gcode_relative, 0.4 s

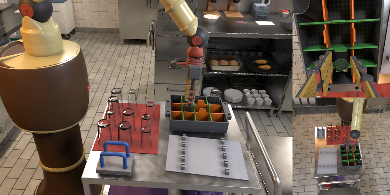R 671 -158 98, 0 0 -100, -10 -99 0, 40. Base. Camera 461 -1072 699, 2 84 -54, 100 -2 0

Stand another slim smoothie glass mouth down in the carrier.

G91 G1 X-0.5 Y-0.8 Z13.2 A0.0 B0.0 C0.0 S40.0
